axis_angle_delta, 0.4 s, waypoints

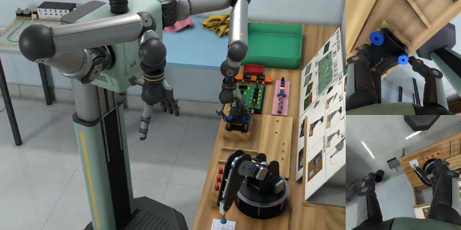R 399 -295 457, 1 -1 -100, 0 100 -1, 126, tips 0 -75 145, 23 74 147, 0 74 147, -23 74 147. L 347 291 95, 1 1 -100, -53 -85 -1, 20, tips 0 20 144, 23 -78 145, 0 -18 146, -23 -78 145. Camera 1134 -1301 1353, -46 68 -57, 84 54 -4

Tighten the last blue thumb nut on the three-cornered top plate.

right position: 0.0 -0.1 0.0; index: 0.0 0.0 0.0; middle: 0.0 0.0 0.0
left position: 0.0 0.0 0.0; rotation: -0.01 0.02 1.00 29.1; gripper: 2.4; thumb: 0.0 0.3 0.0; index: 0.0 0.0 0.0; middle: 0.0 -0.2 0.0; ring: 0.0 -0.1 0.0
